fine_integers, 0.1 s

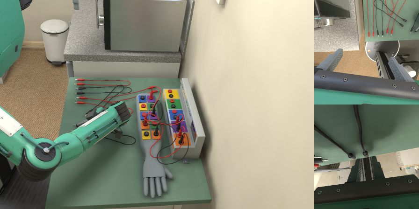R 399 -36 30, -81 0 -59, 1 -100 -1, 25. L 320 328 412, 0 0 -100, 0 -100 0, 110. Camera 731 -821 931, -2 74 -67, 99 12 10
39939,-3648,2959,-27995,-257,14159,2455,32026,32822,41157,31397,1,-24,11000

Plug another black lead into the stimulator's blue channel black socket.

39556,-3686,1593,-27991,-242,14151,2455,32041,32854,41141,31395,8,-39,11000
